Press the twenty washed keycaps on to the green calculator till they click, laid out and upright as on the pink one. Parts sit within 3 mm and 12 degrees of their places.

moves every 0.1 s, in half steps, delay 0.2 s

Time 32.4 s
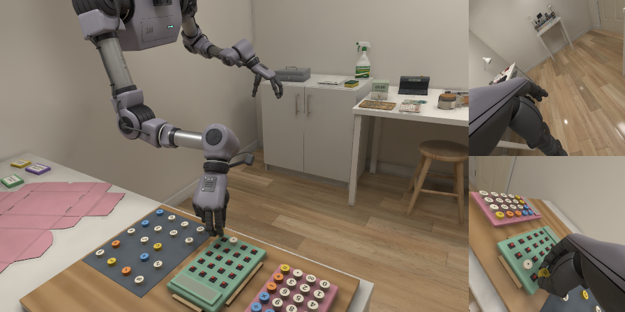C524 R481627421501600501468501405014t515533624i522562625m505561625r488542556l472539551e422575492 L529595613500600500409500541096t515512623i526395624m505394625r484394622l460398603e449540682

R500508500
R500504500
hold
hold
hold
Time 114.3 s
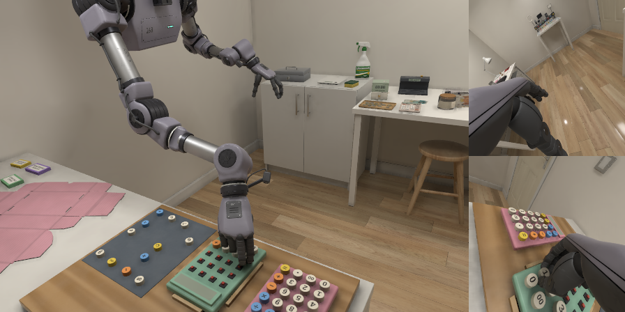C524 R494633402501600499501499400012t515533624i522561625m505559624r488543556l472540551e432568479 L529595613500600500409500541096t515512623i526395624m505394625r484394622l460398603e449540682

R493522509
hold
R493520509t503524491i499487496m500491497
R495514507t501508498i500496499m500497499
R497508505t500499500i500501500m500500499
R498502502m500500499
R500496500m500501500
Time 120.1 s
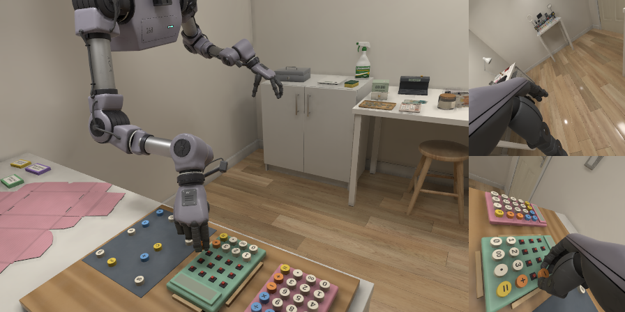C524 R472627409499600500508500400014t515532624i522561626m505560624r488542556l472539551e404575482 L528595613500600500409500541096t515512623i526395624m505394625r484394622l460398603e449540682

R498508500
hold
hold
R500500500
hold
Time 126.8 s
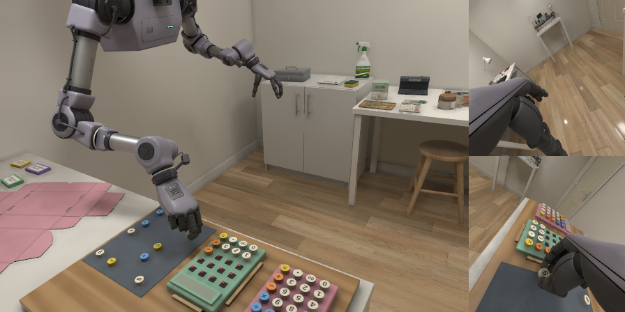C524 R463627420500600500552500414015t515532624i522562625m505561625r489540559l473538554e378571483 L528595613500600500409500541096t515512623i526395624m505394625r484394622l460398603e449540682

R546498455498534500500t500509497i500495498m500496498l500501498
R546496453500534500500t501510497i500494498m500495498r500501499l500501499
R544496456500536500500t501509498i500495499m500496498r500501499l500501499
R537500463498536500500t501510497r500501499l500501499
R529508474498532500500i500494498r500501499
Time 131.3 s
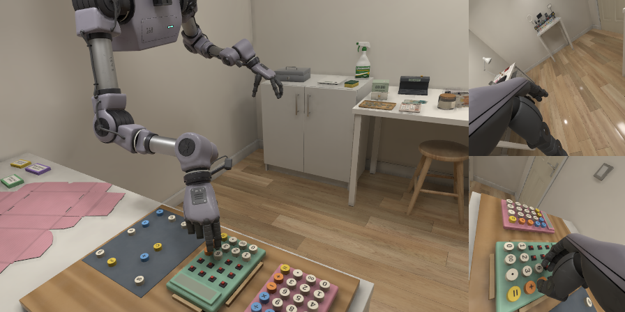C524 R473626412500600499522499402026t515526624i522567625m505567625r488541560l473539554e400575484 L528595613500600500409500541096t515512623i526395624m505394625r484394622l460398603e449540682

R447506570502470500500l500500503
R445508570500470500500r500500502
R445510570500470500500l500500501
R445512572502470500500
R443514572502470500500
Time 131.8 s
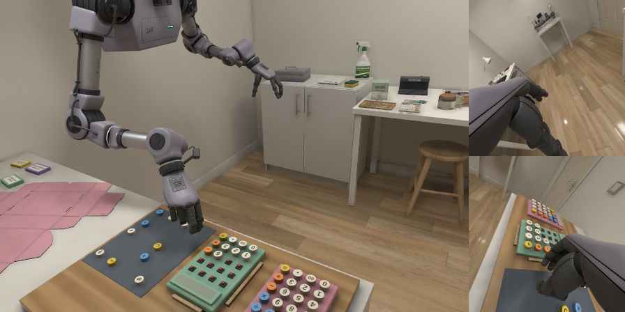C524 R457627433500600499551499414028t515525625i522568625m505568626r489540566l473538559e375573494 L528595613500600500409500541096t515512623i526395624m505394625r484394622l460398603e449540682

R443518570502470500500
R446518566502472500500
R457516556500472500500
R466516545500472500500
R481522525502482500500
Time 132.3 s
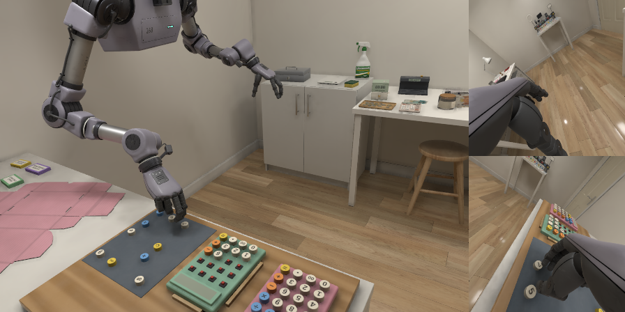C524 R443631451500600499572500431028t515525625i522568625m505568626r489540566l473537559e357565505 L528595613500600500409500541096t515512623i526395624m505394625r484394622l460398603e449540682

R493524507
R502520500
R502510500
R500504500
hold
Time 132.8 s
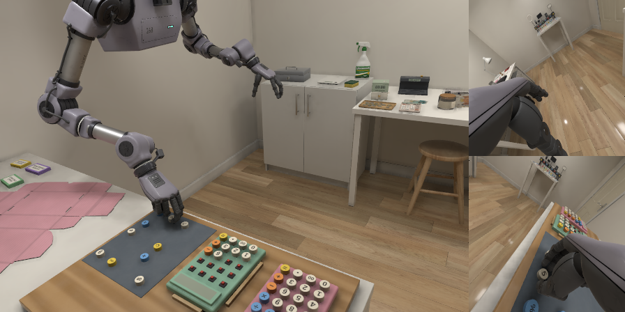C524 R442636453500600500576500435028t515525625i522568625m505568626r489540566l473537559e355564506 L528595613500600500409500541096t515512623i526395624m505394625r484394622l460398603e449540682

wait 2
R498504498t500504500i500497500m500496500
Rt500506500i500495500m500494500
Rt500506500m500494500
R500502500t500505500i500495500m500494500
Rt500504500i500495500
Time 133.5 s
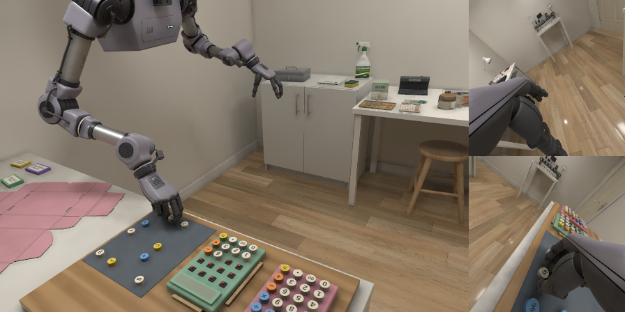C524 R441636453500600500575500434018t515530625i522564625m505562626r489540566l473537559e355564506 L528595613500600500409500541096t515512623i526395624m505394625r484394622l460398603e449540682

Rt501504499i500499500m500498499
R500500500t501509497i500498499m500498498r500500498l500500498
R500496500500502500500t501512496i500496498m500496497r500500497
R500484500500512500500i500495498r500500497l500500497
R502472498500522500500t500507498i500494498r500500497
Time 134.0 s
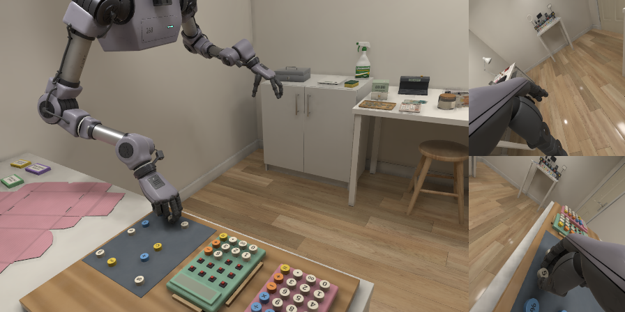C524 R441636453500600500575500434014t515533624i522564626m505560625r489540564l473537558e355564506 L528595613500600500409500541096t515512623i526395624m505394625r484394622l460398603e449540682

R516472482500526500500m500496499r500500497l500500498
R535480461500526500500t501507498r500500497l500500498
R550484441500524500500t501508498r500500497l500500498
R561482427498524500500
R564482421498526500500r500501498l500501498
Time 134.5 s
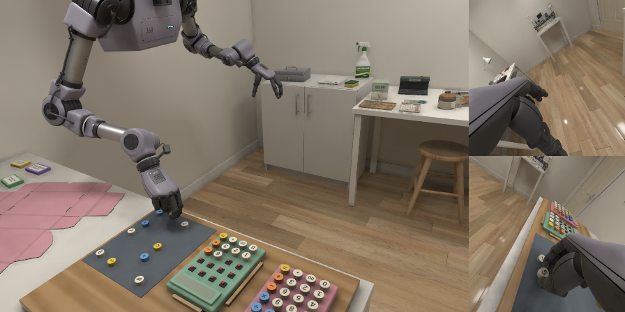C524 R448630445500600500559500419014t515532624i522563625m505560625r489540559l473537554e362568503 L528595613500600500409500541096t515512623i526395624m505394625r484394622l460398603e449540682

R564484423500526500500
R562486425500524500500t501510498i500494499r500501499
R562490425498524500500t501511497i499493498m500495498r500501499l500501499
R564492425498526500500r500501499
R564494425500526500500r500501499l500501499
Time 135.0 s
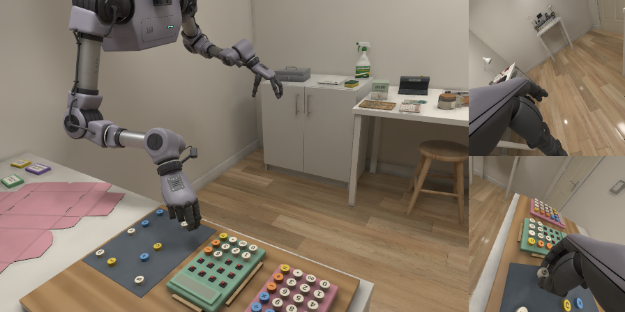C524 R463627426500600500540500409014t515533624i522563625m505560625r488541557l473538552e385575490 L528595613500600500409500541096t515512623i526395624m505394625r484394622l460398603e449540682

R562498423500524500500r500501499l500501499
R562502423498524500500
R554504436498526500500
R542508454498524500500
R521514475498514500500
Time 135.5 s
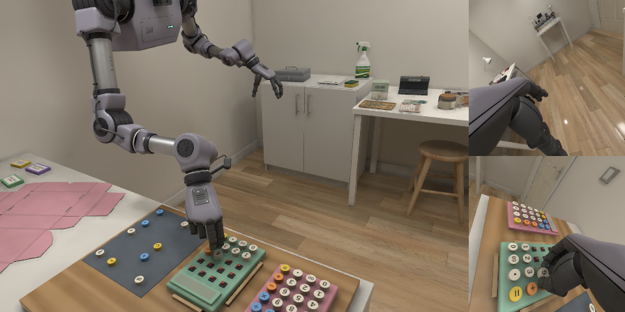C524 R480626405500600500518500402013t514533624i522563625m505560625r488543556l472540551e412573479 L528595613500600500409500541096t515512623i526395624m505394625r484394622l460398603e449540682

R505516493
R498512500t502510497i500494498m500496498
R500508500t501508498i500495499m500497499
R502504500500500500500
hold
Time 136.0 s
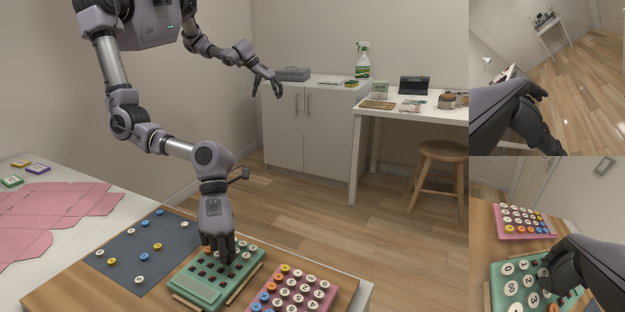C524 R484629401500600500509500400014t515532624i522563625m505560625r488543556l472540551e418571477 L528595613500600500409500541096t515512623i526395624m505394625r484394622l460398603e449540682

hold
hold
R498502500500496500500
R496504501500494500500
R496508501
R498510500500498500500
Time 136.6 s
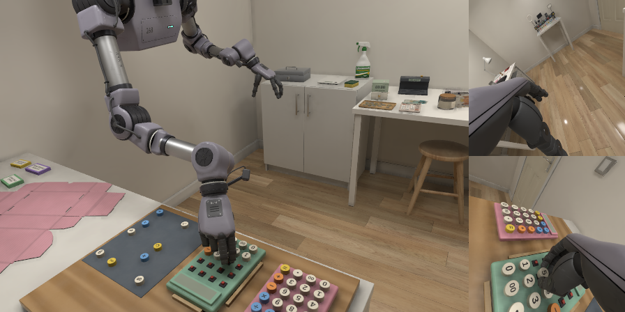C524 R483630401500600500511500401014t515532624i522563626m505560625r488543556l472540551e418571477 L528595613500600500409500541096t515512623i526395624m505394625r484394622l460398603e449540682

R500508500
hold
hold
hold
R500502500t502514496i499492498m500494498r500500501l500500501
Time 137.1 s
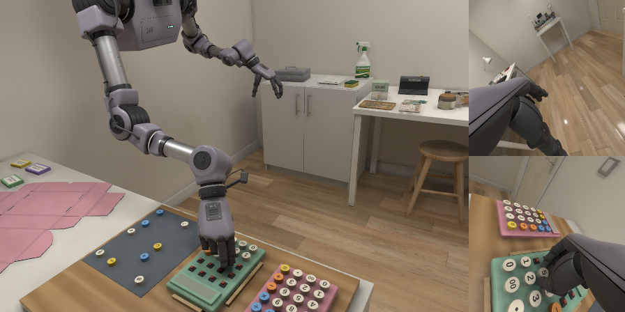C524 R483631401500600500512500401014t515532624i522563626m505560625r488543556l472540551e418572477 L528595613500600500409500541096t515512623i526395624m505394625r484394622l460398603e449540682

R500504502t503521492i499488496m500491496
R499508504t503523492i499487496m500490496
R497514505
R495520507t503524491i499485495m500490496r500500499l500500499
R493526511t503527489i499484494m500489495
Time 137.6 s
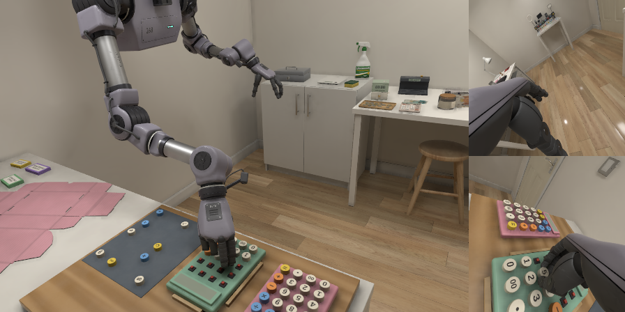C524 R483632401500600499512499401012t515534624i522563626m505559625r488543557l472540552e418572478 L528595613500600500409500541096t515512623i526395624m505394625r484394622l460398603e449540682

R493526511t504530487i499483493m500488494
Rt505531486i499482493
Rt505531486i499483494m500487493
hold
R493520509t503523491i499487496m500490496
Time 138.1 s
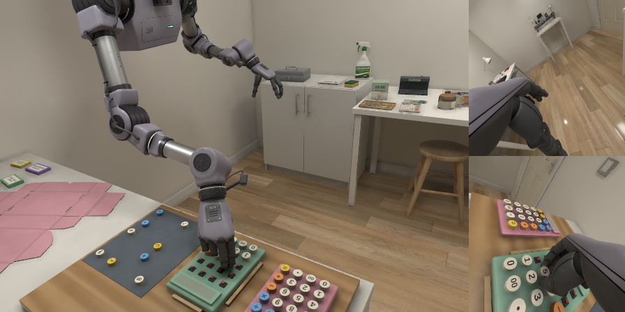C524 R483633401501600499512499401010t514535624i522563625m505557624r488543556l472540551e417572478 L529595613500600500409500541096t515512623i526395624m505394625r484394622l460398603e449540682

R497512505t501508498i500495499m500497499
R498502500500500500500t500499500i500500499m500501500
R500500500i500501500
Rt500500499m500501500
R500500500i500501500
R500496500t500498500i500503500m500503500
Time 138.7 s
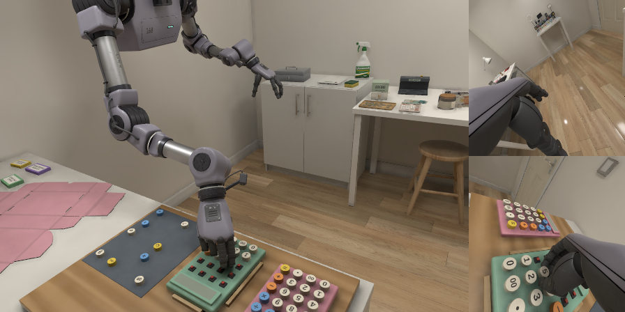C524 R483633401501600499512499401015t514532624i522565625m505559624r488543556l472540551e417572478 L528595613500600500409500541096t515512623i526395624m505394625r484394622l460398603e449540682

R500478500t500493500i501507500m500509500r500499503l500499502
R502464498t501492501i500505500m500510501r500499505l501498505
R502472482t501495501i500502500m500506501r500499505l501498506
R503488465t501499500i500498500r500499505l500499505
R504500469r500499505l500500504
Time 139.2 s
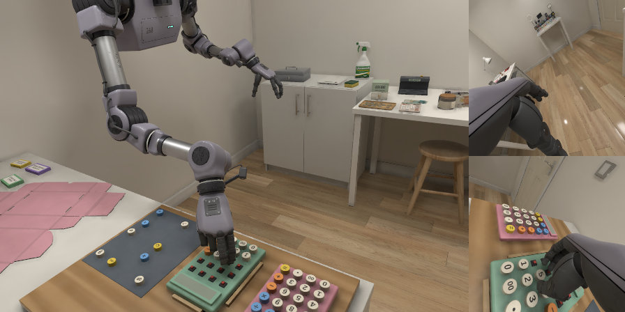C524 R483627398501600499512499401030t515524624i523570625m505569625r488541561l473538556e417571476 L528595613500600500409500541096t515512623i526395624m505394625r484394622l460398603e449540682

R502510484t500501500r500499504
R498518498
R497522505
R495524507
R491530511
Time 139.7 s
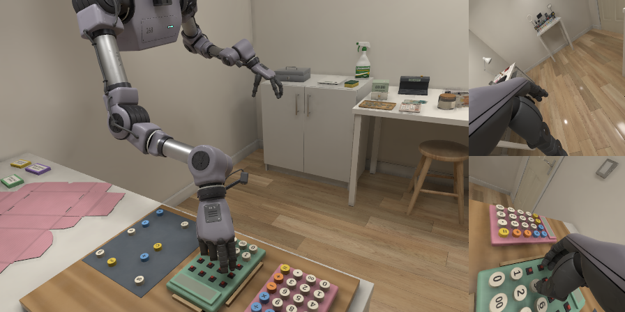C524 R484629395501600499512499401029t514525624i522568625m505569625r489540566l473538559e419570474 L528595613500600500409500541096t515512623i526395624m505394625r484394622l460398603e449540682

R489530512
Rt502501501
R491530509
hold
hold
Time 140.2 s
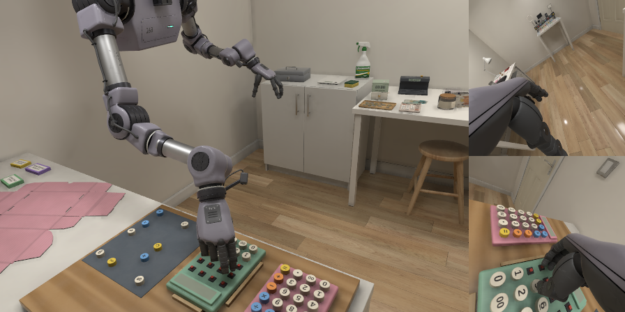C524 R484629395502600500513499401028t514525624i522568625m505569625r489540566l473538559e419570474 L529595613500600500409500541096t515512623i526395624m505394625r484394622l460398603e449540682

R493520509
R495512505t503501501
R498504500
R502498500
R502492500t502500500
R498486502498502500500
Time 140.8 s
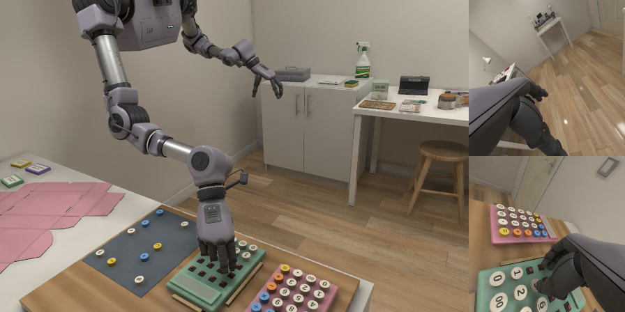C524 R483629395501600500512500401028t515526625i522568625m505569625r489540566l473538559e419570474 L528595613500600500409500541096t515512623i526395624m505394625r484394622l460398603e449540682

R478486513498512500500t499499499
R453492529500522500500
R432496546500528500500t498500500
R419496554500528500500t499500500
R413500558500528500500
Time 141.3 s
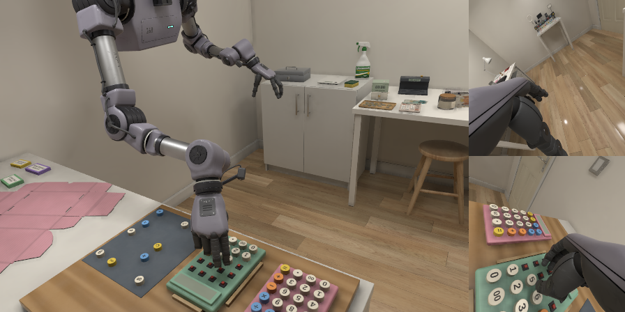C524 R477626400501600499501499400028t516525624i522568625m505569625r489540566l473538559e411573477 L528595613500600500409500541096t515512623i526395624m505394625r484394622l460398603e449540682

R411502559502530502500
R411506559502530502500
R413508556502528500500
R409510559502528500500
R411510557500528502500
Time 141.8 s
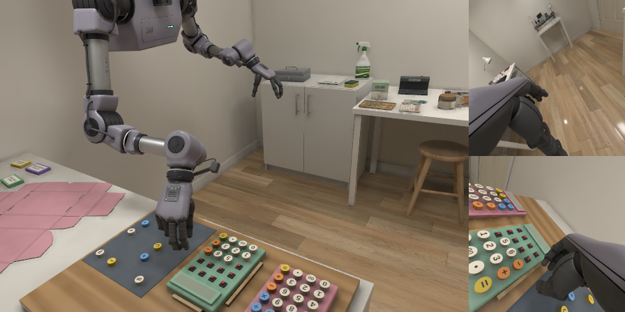C524 R454626415501600499474499403028t515525624i522568625m505569625r489540566l473538559e390575487 L529595613500600500409500541096t515512623i526395624m505394625r484394622l460398603e449540682

R413512558500528502500
R413516558502528500500
R413516558502528500500
R415516556502528502500
R426516549502530502500
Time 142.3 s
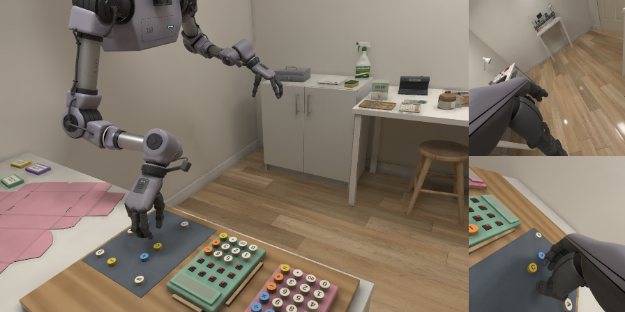C524 R428630432501600499448500415028t515525624i522568625m505569625r489540566l473538559e371572497 L528595613500600500409500541096t515512623i526395624m505394625r484394622l460398603e449540682

R446514534500526500500
R470518518500516500500
R489524508
R500520502
R502512500
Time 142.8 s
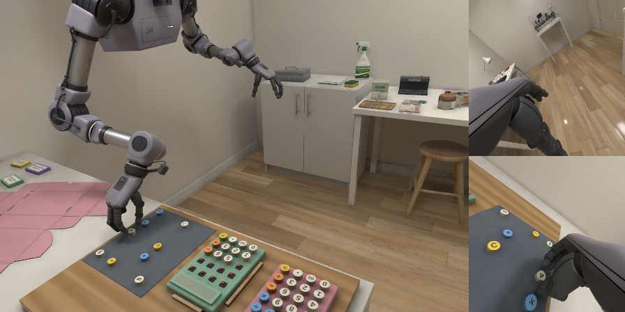C524 R415635441500600499433500426028t515525624i522568625m505569625r489540566l473538559e364569503 L528595613500600500409500541096t515512623i526395624m505394625r484394622l460398603e449540682

hold
hold
hold
R500502500t500503500i500496500m500496500
R502504500t500507500i500495500m500493500
Rt500504500i500495500m500495500
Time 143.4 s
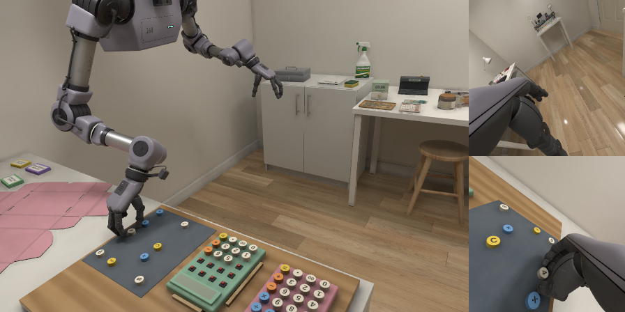C524 R416636441500600500433500425027t515526624i522567625m505568625r489540566l473538559e365570503 L528595613500600500409500541096t515512623i526395624m505394625r484394622l460398603e449540682

Rt500504500i500495500m500495500
Rt500504500i500495500m500495500
Rt500502500i500499500
Rt500504499i500498499m500499499
R500496500502498502500t501509497i500496498m500498498r500500498l500500498
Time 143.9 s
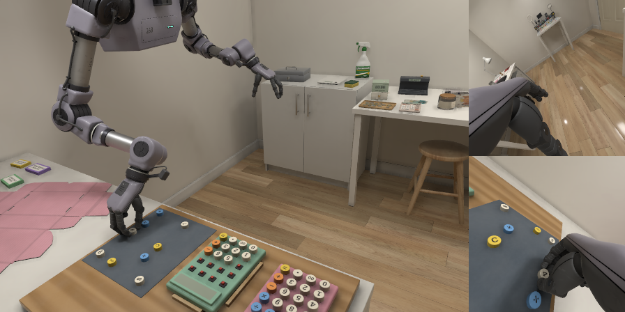C524 R416636441500600500433500425016t515530625i522562626m505560626r489540566l473538559e365570503 L528595613500600500409500541096t515512623i526395624m505394625r484394622l460398603e449540682

R500484500502490502500t501512496i500494498m500496497r500500497
R504472497500480500500r500500497l500500497
R520474487500476500500i499493498m500495498r500500497
R541482474500476500500r500500497l500500498
R565486461500478498500r500500497l500500498
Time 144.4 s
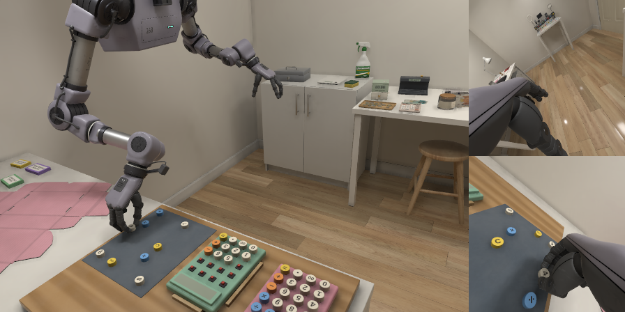C524 R419632439499600501445500417014t515532624i522561625m505560625r489540561l473538556e363569502 L528595614500600500409500541096t515512623i526395624m505394625r484394622l460398603e449540682

R577488455500478500500
R584488452500478500500r500501497l500501498
R584488450500480500500
R584488450500478500500r500501498l500501498
R584490450500478498500
